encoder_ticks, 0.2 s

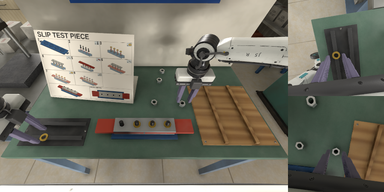R joints 94 38 -108 96 -88 74 -121, 480 -183 844, 0 0 -100, -2 -100 0, 40. L joints 90 91 -104 125 -98 79 -55, 315 397 849, 0 -1 -100, 100 -1 0, 40. Torso joints 348. Base. Head 0 53. Camera 145 0 1309, 61 0 -80, 0 -100 0
3118,2477,818,3139,1042,2891,666,40,3072,3084,868,3475,936,2944,1418,40,348,0,0,2048,2048,2647

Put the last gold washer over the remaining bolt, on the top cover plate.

3114,2476,816,3137,1039,2887,663,40,3069,3080,865,3474,930,2940,1423,40,348,0,0,2048,2048,2647
